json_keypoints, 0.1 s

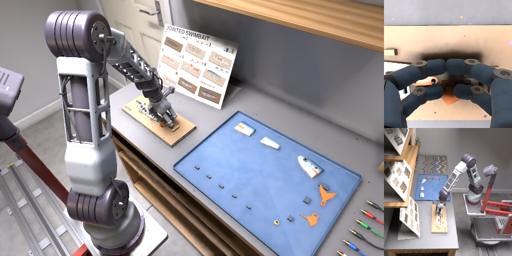R 734 233 28, 19 0 -98, 2 -100 0, 0, tips 18 -8 130, 18 5 130, -18 14 131, -18 -14 130. Base. Camera 290 -466 806, 44 54 -72, 70 -71 -9
{"arm": {"points": [711.9, 233.1, 146.1, 734.0, 243.4, 28.2, 734.4, 223.4, 28.2], "thumb": [18.4, -8.4, 130.1], "index": [18.4, 4.6, 130.2], "middle": [-18.4, 14.5, 130.6], "ring": [-18.4, -14.0, 130.4]}, "base": [0.0, 0.0, 0.000]}

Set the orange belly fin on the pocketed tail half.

{"arm": {"thumb": [18.4, -7.1, 129.4], "index": [18.4, 2.3, 128.7], "middle": [-18.4, 11.0, 129.1], "ring": [-18.4, -11.2, 129.1]}, "base": [0.0, 0.1, 0.000]}
